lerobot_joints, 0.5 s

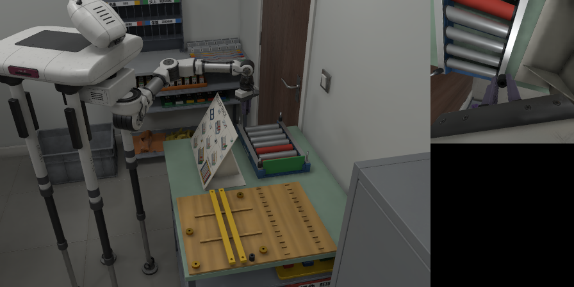R joints -91 101 92 79 -102 -90 42, 616 461 188, 0 -1 -100, -50 -86 1, 18. Torso joints 674. Base. Camera 1095 -1298 1169, -29 79 -54, 94 33 -2
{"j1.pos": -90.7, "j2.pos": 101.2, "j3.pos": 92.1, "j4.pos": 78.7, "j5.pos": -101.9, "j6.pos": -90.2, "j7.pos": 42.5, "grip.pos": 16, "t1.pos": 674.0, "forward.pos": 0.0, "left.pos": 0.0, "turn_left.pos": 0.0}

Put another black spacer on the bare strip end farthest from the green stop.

{"j1.pos": -94.6, "j2.pos": 98.8, "j3.pos": 94.9, "j4.pos": 72.0, "j5.pos": -99.9, "j6.pos": -88.1, "j7.pos": 52.7, "grip.pos": 9, "t1.pos": 673.9, "forward.pos": -0.1, "left.pos": 0.2, "turn_left.pos": 0.0}
